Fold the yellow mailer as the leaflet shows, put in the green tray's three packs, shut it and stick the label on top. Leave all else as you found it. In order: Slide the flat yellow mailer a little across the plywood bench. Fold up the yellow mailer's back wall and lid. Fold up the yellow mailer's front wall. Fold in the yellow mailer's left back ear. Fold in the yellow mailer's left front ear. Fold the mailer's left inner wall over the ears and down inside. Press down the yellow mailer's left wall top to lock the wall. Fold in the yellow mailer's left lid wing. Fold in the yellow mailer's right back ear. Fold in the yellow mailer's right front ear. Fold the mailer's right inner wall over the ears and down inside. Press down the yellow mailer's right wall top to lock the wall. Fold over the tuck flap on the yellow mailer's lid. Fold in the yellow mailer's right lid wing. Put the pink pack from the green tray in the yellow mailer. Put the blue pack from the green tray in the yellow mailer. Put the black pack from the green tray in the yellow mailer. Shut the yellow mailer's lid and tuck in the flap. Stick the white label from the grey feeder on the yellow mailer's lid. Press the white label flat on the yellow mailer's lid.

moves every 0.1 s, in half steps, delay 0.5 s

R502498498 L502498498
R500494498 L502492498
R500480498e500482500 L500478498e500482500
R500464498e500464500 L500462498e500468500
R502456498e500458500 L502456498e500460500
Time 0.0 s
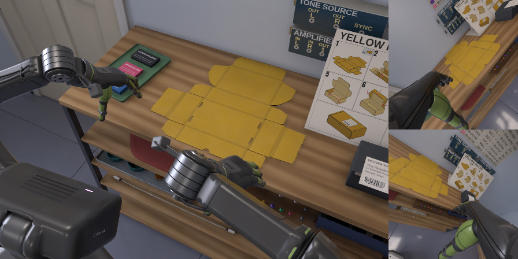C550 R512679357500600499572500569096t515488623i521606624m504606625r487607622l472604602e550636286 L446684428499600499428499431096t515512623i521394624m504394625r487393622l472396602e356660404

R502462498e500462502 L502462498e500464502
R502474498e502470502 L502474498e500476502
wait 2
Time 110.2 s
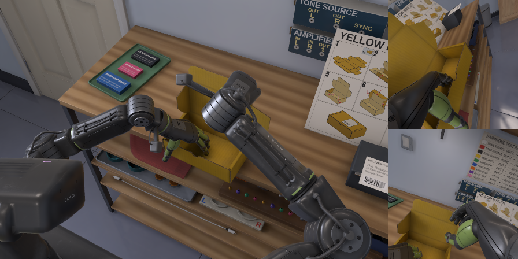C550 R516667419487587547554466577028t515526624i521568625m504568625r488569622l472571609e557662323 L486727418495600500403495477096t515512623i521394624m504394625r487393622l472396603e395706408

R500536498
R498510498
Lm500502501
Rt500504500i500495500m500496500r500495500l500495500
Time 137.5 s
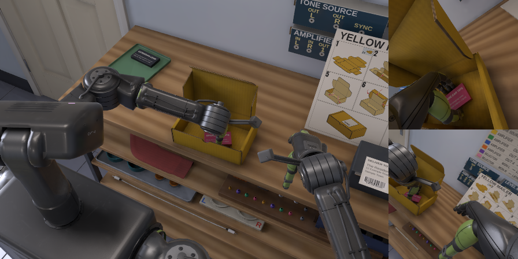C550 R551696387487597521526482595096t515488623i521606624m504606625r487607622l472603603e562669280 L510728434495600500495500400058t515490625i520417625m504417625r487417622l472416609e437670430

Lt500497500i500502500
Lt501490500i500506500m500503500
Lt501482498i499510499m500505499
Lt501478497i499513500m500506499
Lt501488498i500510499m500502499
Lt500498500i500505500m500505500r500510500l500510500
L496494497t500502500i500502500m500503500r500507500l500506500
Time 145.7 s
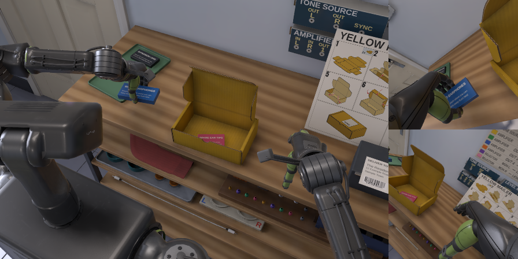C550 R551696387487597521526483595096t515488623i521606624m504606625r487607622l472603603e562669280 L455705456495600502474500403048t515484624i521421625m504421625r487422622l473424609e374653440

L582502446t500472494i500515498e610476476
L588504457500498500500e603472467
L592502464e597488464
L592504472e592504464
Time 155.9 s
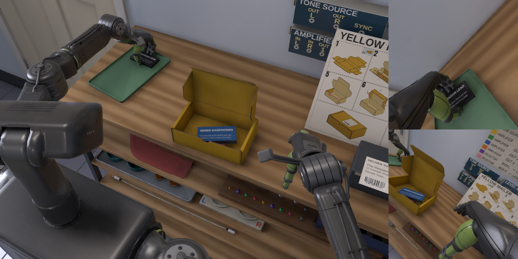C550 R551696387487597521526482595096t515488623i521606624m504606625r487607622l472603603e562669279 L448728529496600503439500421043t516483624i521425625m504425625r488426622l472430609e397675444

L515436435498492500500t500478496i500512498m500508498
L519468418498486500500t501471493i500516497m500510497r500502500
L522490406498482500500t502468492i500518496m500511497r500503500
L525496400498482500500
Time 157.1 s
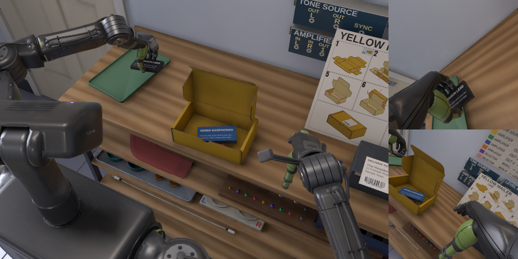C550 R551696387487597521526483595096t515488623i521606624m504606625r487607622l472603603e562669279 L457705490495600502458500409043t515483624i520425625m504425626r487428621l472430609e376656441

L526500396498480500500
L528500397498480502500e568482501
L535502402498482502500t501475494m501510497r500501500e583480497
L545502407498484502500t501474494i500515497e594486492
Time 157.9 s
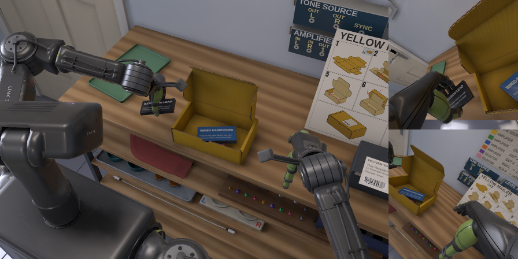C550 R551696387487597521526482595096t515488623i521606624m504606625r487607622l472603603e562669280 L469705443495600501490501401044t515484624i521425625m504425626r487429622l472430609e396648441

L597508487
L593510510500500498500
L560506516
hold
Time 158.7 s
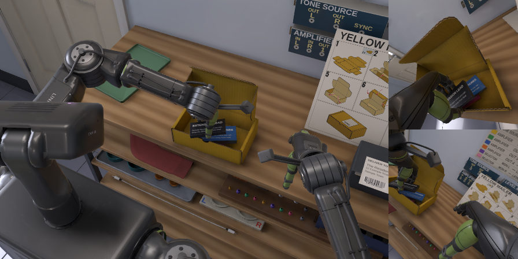C550 R551696387487597521526483595096t515488623i521606624m504606625r487607622l472603603e562669280 L505709429494600500495500400044t515484624i521425626m505425626r487429622l472430609e433650430

L498498502
hold
L496496501
hold
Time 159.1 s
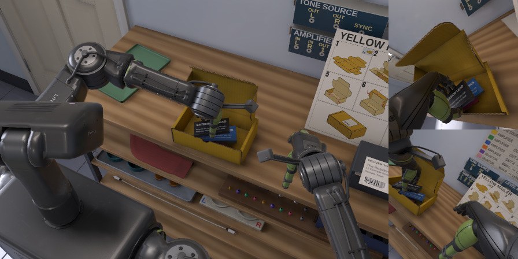C550 R551696387487597521526482595096t515488623i521606624m504606625r487607622l472603603e562669280 L506709429495600500495500400044t515484624i521425626m505425626r487429622l472430609e434650429

hold
hold
L512528516
L524556529
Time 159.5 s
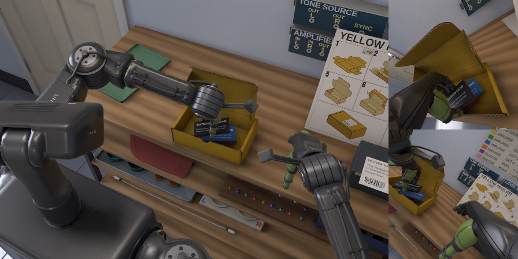C550 R551696387487597521526483595096t515488623i521606624m504606625r487607622l472603603e562669280 L506709430495600500495500400044t515484624i521425626m505425626r487430622l472430609e434651430

L517560520e516558502
L503544506t501485497i500505499m500509498r500501500
L496524499t500502501i500492502m500506499r500499500
Lt500517503i500486503m500492502r500497500l500499500
Lt500519502i500483503m500489502r500495500l500496500
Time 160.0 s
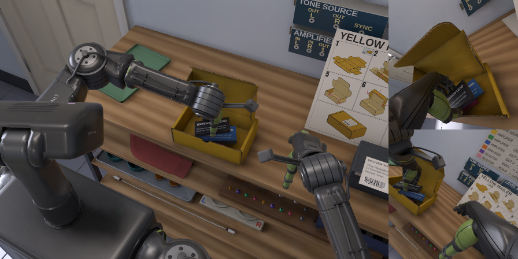C550 R551696387487597521526482595096t515488623i521606624m504606625r487607622l472603603e562669280 L507711431495600500495500400044t515484624i521425626m505425626r487430622l472430609e435652430

Lt500515501i500484502m500490501r500494500l500494500
Lt500518500i500480500m500485500r500482500l499478499
Lt500519500i501477499m500481500r500483501l500478497
Lt500516499i501479498m500480499r500484500
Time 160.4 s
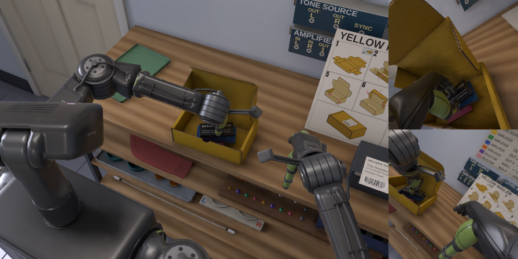C550 R551696387487597522526482595096t515488623i521606624m504606625r487607622l472603603e562669280 L510719434496600501495501400017t515468622i520438622m505433624r487431622l472430609e437660430

Lt500505500i501495500m500493499r500492499
Lt500499500i500505501m500502500
hold
hold
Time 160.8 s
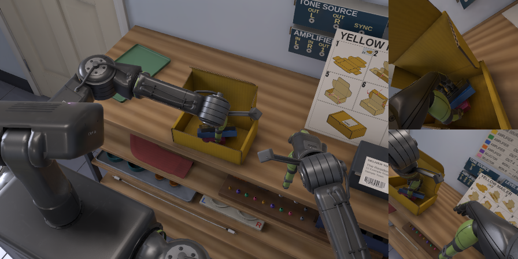C550 R551696387487597521526483595096t515488623i521606624m504606625r487607622l472603603e562669280 L509721434495600501495500400065t515493625i520412626m504413626r487417622l471413610e437661430

Lt500499500i500502500
Li500501500
hold
hold
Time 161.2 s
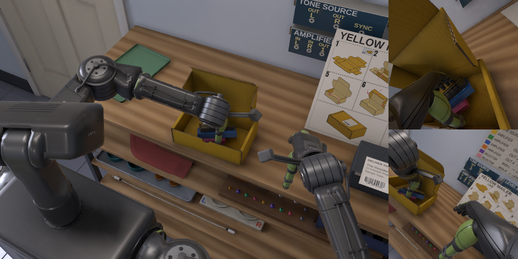C550 R551696387487597521526482595096t515488623i521606624m504606625r487607622l472603603e562669280 L509721434495600500495500400084t515502624i521403625m504403625r487406621l473408608e437661430

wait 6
L496464497
L489430494t500506500i500494500m500495500r500494500l499493497
L466430479t500512499i500488499m500489500r500490500l499489495
L444450466
L426468468500504500500r500494500l499493496e449472521
R491496505498500500500t500505501i500495501m500494500r500494500l500495503 L414482481500512498500r500496500e428456523
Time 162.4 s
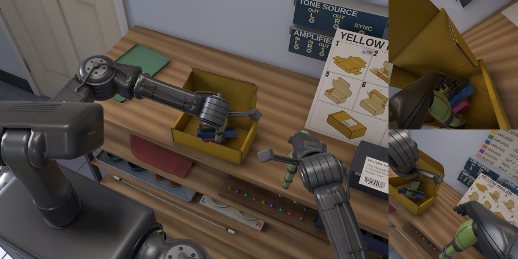C550 R551696387487597521526483595096t515488623i521606624m504606625r487607622l472603603e562669280 L509718434495600500494500400080t515501624i521406626m504405625r487405621l473408608e437659430

R463492523492502501500t500511501i500488501m500488500r500488500l500490505 L408490506501520496500r500498500l500498499e401462529
R430484543486504500500t500513501i500486501m500488500r500489500l500490505 L405494530501526496500e383486533
R414482553482504500500t500513500i500488500m500488500r500489500l500489503 L407496544503530496500e369502529
R414482555482504502500t500511500i500490500m500488500r500488500l500496501 L411496547503532494500e365508516
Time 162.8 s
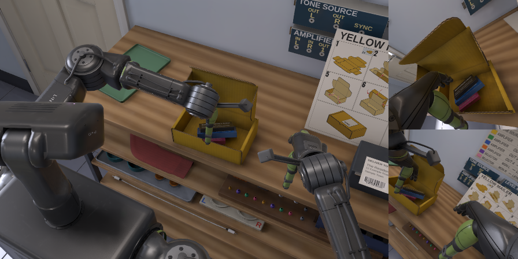C550 R551696387487597521526482595096t515488623i521606624m504606625r487607622l472603603e562669280 L499707428495600501493500400096t515512623i521394624m504394625r487395622l472397603e428652433

R417482552482506502500t500510500i500495500m500496500r500492500l500498501 L427496547503532494500
R415482549482506502500t500504500i500497500m500496500r500497500l500499500 L443494549503532492500
R415484549482504502500t500511500i500495500m500497500r500498500 L455496553503534492500
R417484552482504502500t501523497i500488499m501493499e469466625 L462496558503534490500
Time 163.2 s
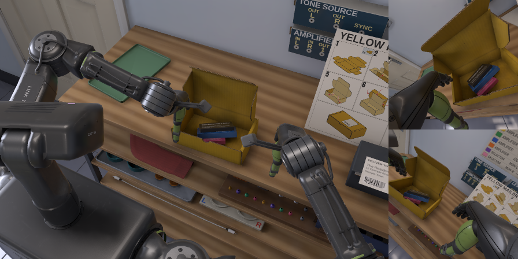C550 R539694395487598512528492596075t515502624i521591626m504593625r487594622l472590609e567670298 L479705433499600503475502403096t515512623i521394624m504394625r487393622l472396602e403648440

R417482552484504502500t500498500i501500500m500499500 L464496558501532490500
R417482550484504502500i500504500 L467498554501532490500
R417480550482504502500 L480502544501534490500
R425470547484504502500 L494506531499534492500
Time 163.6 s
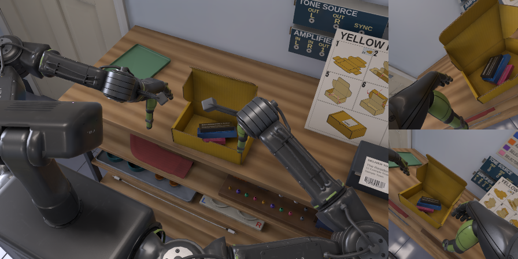C550 R520690406485599499532506594059t515511624i521584625m504586625r487586622l472587609e567667328 L466705445505600504451506413096t515512623i521394624m504394625r487393622l472396602e376653440

R451444536490504501500 L501508526497534492500
R480418526 L503508527497534492500
R503408523500500502500e471434508 L505506527499534492500
R516414532e472432500 L507508527499534492500
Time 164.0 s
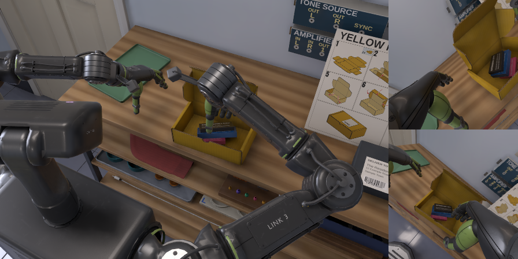C550 R502687418484598485535520591058t515511624i521584625m504584625r487585622l472587609e556659353 L460705457513599502431510428096t515512623i521394624m504394625r487393622l472396602e360659436

R529444556e470460514 L507510527497532492500e513514506
R536476577e466486528 L506510529497532492500
R543492588 L510510528499534492500
R543498588 L515512522499536494500
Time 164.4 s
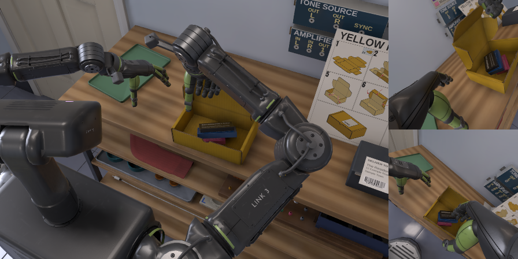C550 R495674424483597481537524590060t515510624i521584625m504584625r487585622l472587609e548652362 L461707462518598495417513446096t515512623i521394624m504394625r487393622l472396602e357662435

R538514576 L528514518499536496500
R534528563 L545518512499534496500
R528540550 L560522502498534498500
R521544539 L569522495498536500500
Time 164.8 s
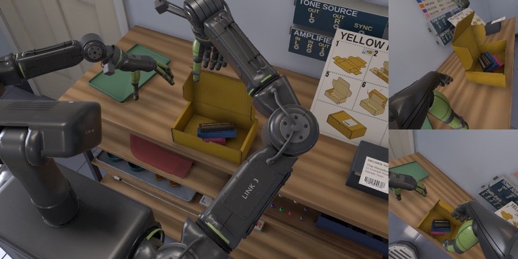C550 R502663438482596480537525590060t515510624i521584625m504584625r487585622l472587609e541642365 L462710468522597488407517468096t515512623i521394624m504394625r487393622l472396602e359666436

R512530520 L573522494498536502500
R503510504 L572522489498532502500e618510506
L563516480500522500500e593506500
L554510473500514500500e562506492
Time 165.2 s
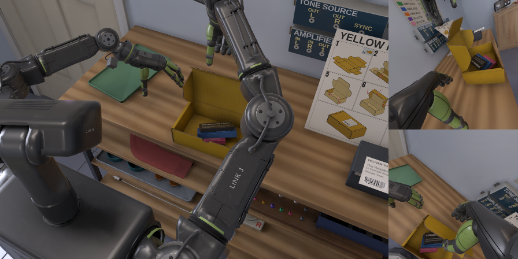C550 R510667455482596480537525589060t515510624i521584625m504584625r487585622l472587609e531643374 L470714472522595479402521493096t515512623i521394624m504394625r487393622l472396602e371673441

L549506466e541506493
L543504465e525506495
L525502477e512502498
hold
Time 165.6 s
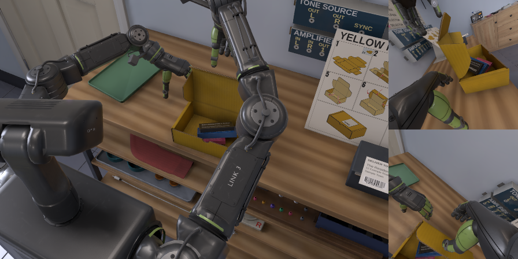C550 R512673459483596480537525590060t515510624i521584625m504584625r487585622l472587609e529646376 L486719470515595472404521518096t515512623i521394624m504394625r487393622l472396602e395677444

R501498496 L500496498
hold
hold
hold
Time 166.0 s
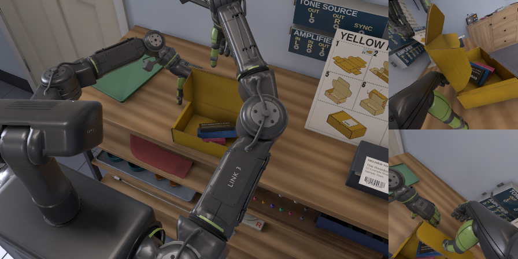C550 R512673459483597481537525590060t515510624i521584625m504584625r487585622l472587609e529647376 L496721463514595471405520522096t515512623i521394624m504394625r487393622l472396602e405678443

L501498496
R503496496
hold
R501498496
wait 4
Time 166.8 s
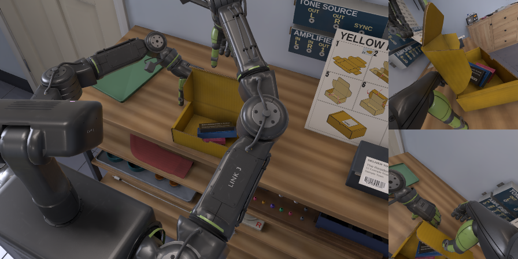C550 R512673459483597481537525590060t515510624i521584625m504584625r487585622l472587609e529647376 L496721463514595471405521522096t515512623i521394624m504394625r487393622l472396602e405678443

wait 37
R495512477 L490496487
R488526456e548516472 L481496477500502500500
R484534452 L484498482
R482536453500502500500
R480542455
R480544455
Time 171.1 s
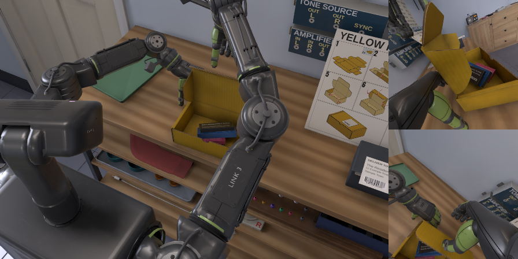C550 R512673459483597481537525590060t515510624i521584625m504584625r487585622l472587609e529647376 L496721463514595471405521522096t515512623i521394624m504394625r487393622l472396602e405678443

R481550457
R483548461
R488538472508500497500t500502500
R492526483515500494500
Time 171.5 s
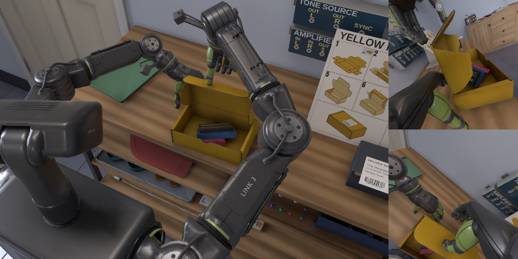C550 R507682447483597481538524589061t515509624i521584625m504584625r487585622l472587609e541652369 L493721460514595471405521523096t515512623i521394624m504394625r487393622l472396602e401678443

R494522487517500492500t500505500
R495522489519500492500t500504500i500499500r500496500l500495500 L500498498
R497530490513500494500t501510500i500496500m500498500r500494500l500494500e514512486
R497536492e509512491
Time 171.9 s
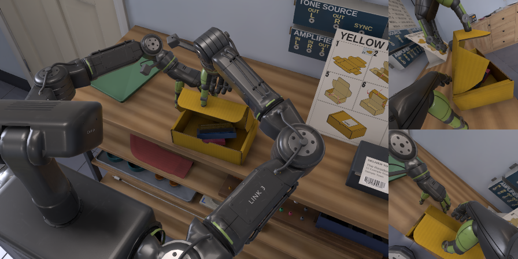C550 R504692439483597484538522590064t515506624i521584625m504584625r487585622l472587609e547658365 L493721460514595471405521523096t515512623i521394624m504394625r487393622l472396602e401678443

R499532496502500498500
R500528498
R502520500504500499500 Li502501500
R502514500
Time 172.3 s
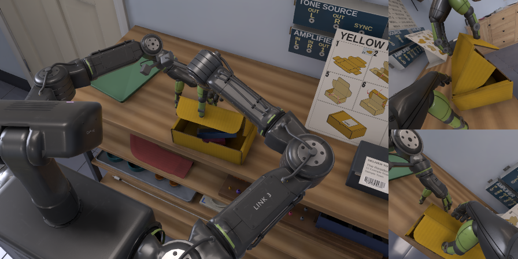C550 R503696437488599494538510592065t515504624i521584625m504584625r487583622l472584609e550660362 L493721460514595471405521523096t515512623i521394624m504394625r487393622l472396602e401678443

R502508502504500499500t500511500i500499500 Li503501501
Rt500510500
hold
Li503501500
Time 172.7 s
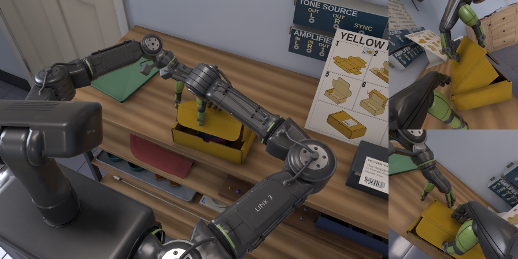C550 R502703436489599496538508592061t515506624i521580625m504583625r487579622l472581609e552663360 L493721460514595471405521522096t515512623i519394624m504394625r487393622l472396602e401678443

Li504501500
Li504501500
Li504502501
Li503504502
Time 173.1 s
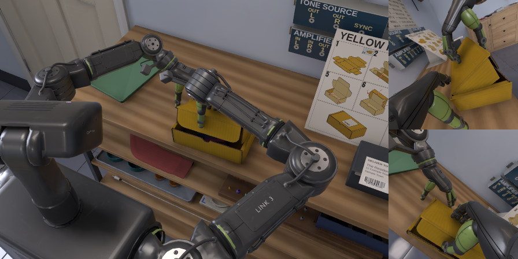C550 R502704436489599497538507592060t515506624i521580625m504583625r487579622l472581609e552664360 L493721460514595471405521522096t515513623i520394624m504394625r487393622l472396602e401678443

Li503506502
Li503507502
hold
Li503506502
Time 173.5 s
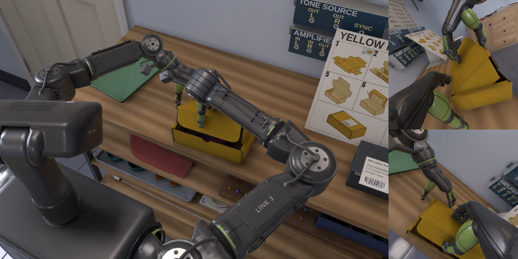C550 R502704436489599497538507592060t515506624i521580625m504583625r487579622l472581609e552664360 L493721460514595471405520522096t515513623i521394624m504394625r487393622l472396602e401678443

Li503507502
Li503508502
Li503509502
Li503509502
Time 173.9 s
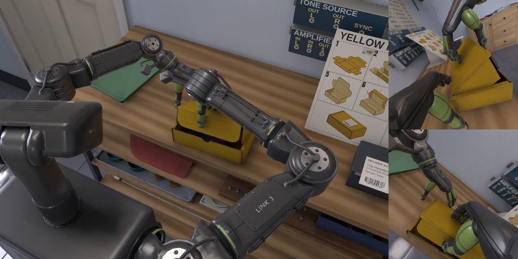C550 R502704436489599497538507592060t515506624i521580625m504583625r487579622l472581609e552664360 L494721460514595471405521522096t515513623i521396624m504394625r487393622l472396602e401678443

Rt501509500 Li503509502
Rt500509500 Li503510503
Li503511503
Li503510502
Li503509502
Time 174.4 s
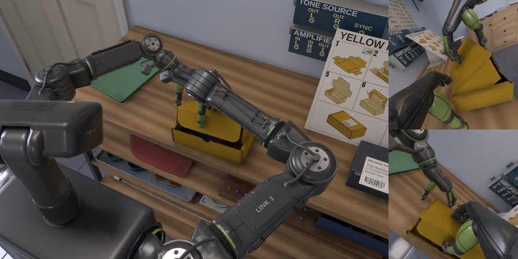C550 R502704436489599497538507592060t515506624i521580625m504583625r487579622l472581609e552664360 L494721460514595471405521522096t515513623i521398625m504394625r487393622l472396602e401678443

hold
Rt500510500
Li502506501
hold
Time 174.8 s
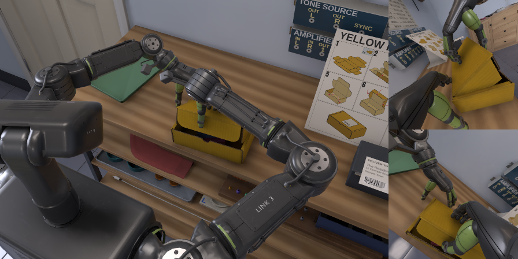C550 R502704436489599497538507592060t515506624i521580625m504583625r487579622l472581609e552664360 L494720460514595471405521522096t515513623i521400626m504394625r487393622l472396602e401678443

L497502496502502500500
hold
hold
hold
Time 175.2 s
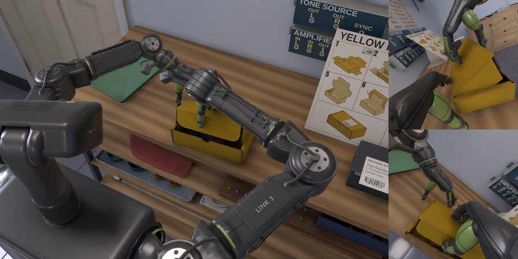C550 R502704436489599497538507592060t515506624i521580625m504583625r487579622l472581609e552664360 L494720460514595471405521522096t515513623i521402626m504394625r487393622l472396602e401678443

R500504498504500497500
R499508494511498495500 Li502507502
R497514492517498492500m500499500
R495520489521500491500t500506500r500499500
R496520487523500491500t500502500m500499500 Li502506501
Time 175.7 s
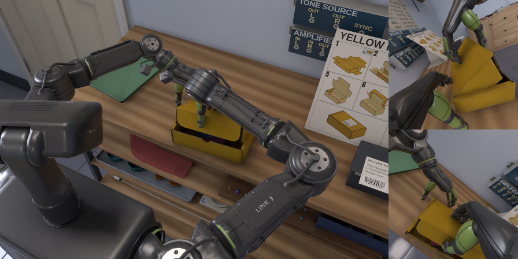C550 R502704436489599497538507592060t515507624i521580625m504583625r487579622l472581609e552664360 L494720460515595472405521522096t515513623i521401626m504394625r487393622l472396602e400678443

R496520487521500493500t500499500i500501500m500501500r500501500l500501500 Li502505501
R497514490513500496500t500497500i500503500m500503500r500503500l500503500 Li502503500
R497506492t500501500i500501500m500501500r500501500l500502500 Li501502500
R497504492t500499500i500503500m500502500r500502500l500503500 Li501501500
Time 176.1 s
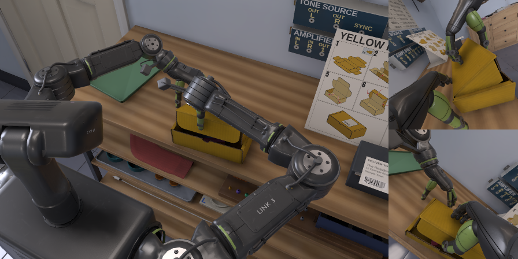C550 R501706435493600504537499593059t516507624i521580625m504583625r487579622l472581609e553665358 L494720460515595472405521522096t515513623i521402626m504394625r487393622l472396602e400678443

R497504492498502502500t500495500i500509500m500506500r500508500l500506500
R497504492i500514500m500508500r500512500l500510499
R497504492496500501500t500498500r500512499l501505499 Li500501500
R497504492t500497500i500507499m500509500r500509499l501506498
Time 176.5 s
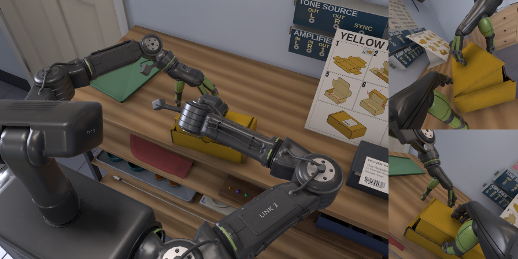C550 R500709433498598519536483592064t515504624i521581625m504585625r487581622l472582609e555669356 L493721460515595472405521522096t515513623i522403627m504394625r487393622l472396602e400678443

R497506492494500501500t500495501i500504500m500508501r500506500l500507497
R499508492492500503500i500502500m501507500 Li500501500
R499512494492500503500t500498500r500501500 L498492500i499501500
R499518496490500503500m500499501r500499500e499500504 L489460509
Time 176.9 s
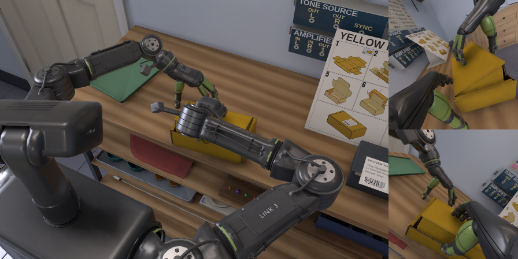C550 R499710431498598519537484591078t515500624i521593626m504593625r487591622l472591608e556669355 L493721460514595472405521523096t515513623i522403626m504394625r487393622l472396602e400678443

R498520498489500505500m500498501e497500506 L482428516
R500518498m500496502 L477430507505494509500i500495500
R500516498496500501500m500495501 L477450491510486517500i500491498
Rm500494501 L478460483514482520500i500492498
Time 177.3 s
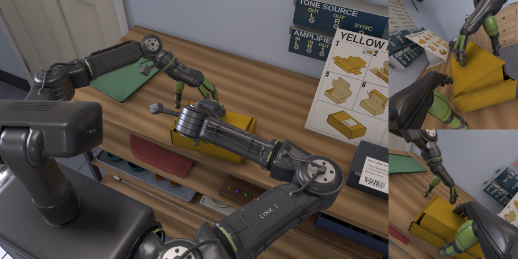C550 R499710429497599516537486592091t515495625i521599625m504603625r487599621l473597606e556669355 L493721460514595472405521523096t515513623i521404626m504394625r487393622l472396602e400678443

R500506500m500492501 L478466481515480520500
R500488500500500500500m500491501 L481468479515480522500i500495499
R500464498504500499500m500490501 L481468477515482522500e489442492
R500436498511500495500m500496500 L481468477513482522500e493440489
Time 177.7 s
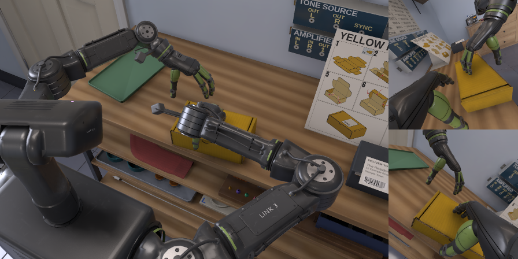C550 R499714428495599511537492592091t515496624i521598625m504605625r487599621l473597606e556670355 L490710462512596473404518521096t515513623i521403626m504394625r487393622l472396602e398671444

R499426496513500496500m500501500 L481470477514482520500
R499450496508500497500 L488482484508488513500
Rm500502500
R500498502
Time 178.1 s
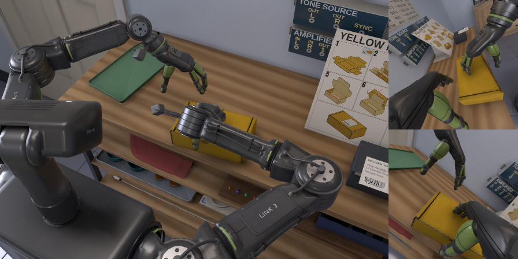C550 R498713428495599512537491592088t515496624i521598625m504600625r487599621l473597606e555670355 L485703459499599486400500508096t515513623i521396625m504394625r487393622l472396602e391660443

L500498500
hold
hold
L501496496
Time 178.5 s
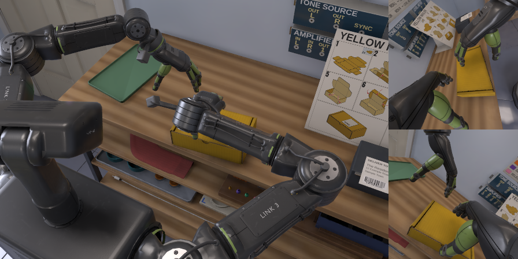C550 R499701428498598519537483591087t515496624i521598625m504597626r487599621l473597606e556664355 L480697455486599494401486494096t515513623i521394624m504394625r487393622l472396602e390649441

L501496496
hold
R500498498
hold
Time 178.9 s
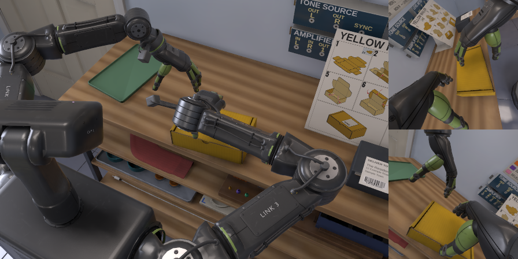C550 R499701428498598519537483591087t515496624i521598625m504598625r487599621l473597606e556664355 L480697456486599494401486494096t515513623i521394624m504394625r487393622l472396602e390649441

hold
hold
hold
hold
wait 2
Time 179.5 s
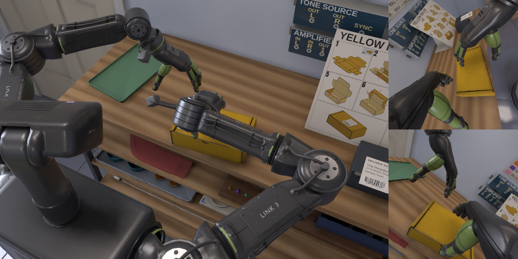C550 R499701428498598519537483591087t515496624i521598625m504598625r487599621l473597606e556664355 L480697455486599494401486495096t515513623i521394624m504394625r487393622l472396602e390649441

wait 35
Rm500499500
Rt499498500i498503500m500483496r500491500l500499500
Rt500495499i496505499m500457480r500462491l502478504
Rt500493499i495506499m501452462r502445467l506450491
Ri496504499m502466458r503455451l507445464
Rr502479459l503468453
Rr501496480l501492464
Rm501499494
Rm500500496r500501495l501500495
B500499500
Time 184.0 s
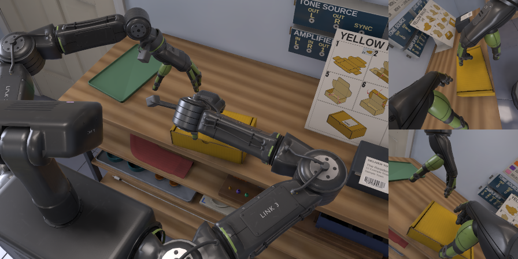C550 R499701428498598519537483591073t515489623i516604624m505550597r488550601l477558605e556664355 L480697455486599494401486495096t515513623i521394624m504394625r487393622l472396602e390649441

Rr500500498l500500499 B495492500
Rr500500499 B488480501
B480468502
B474459502
